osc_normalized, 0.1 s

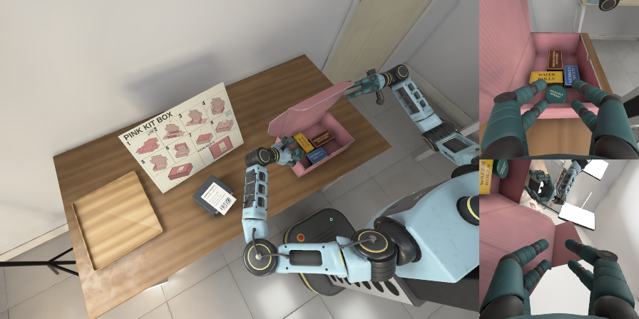R 533 -129 255, 6 100 6, -49 -3 87, 22, tips 19 -22 131, 19 16 130, -19 22 131, -19 -22 131. L 465 144 114, 2 -85 -53, -100 -3 0, 36, tips 19 26 131, 19 -26 131, -19 -27 131, -19 27 132. Base. Camera 220 537 898, 36 -21 -91, -47 -88 1

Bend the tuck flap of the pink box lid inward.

[0.000, 0.002, 0.000, 0.000, 0.000, 0.000, 0.51, 0.000, 0.000, 0.000, 0.000, 0.000, 0.000, 0.000, 0.000, 0.000, 0.000, 0.000, 0.000, 0.000, 0.000, 0.000, 0.000, 0.000, 0.000, 0.36, 0.000, 0.000, 0.000, 0.000, 0.000, 0.000, 0.000, 0.000, 0.000, 0.000, -0.006, 0.000, 0.000, 0.000, 0.000]
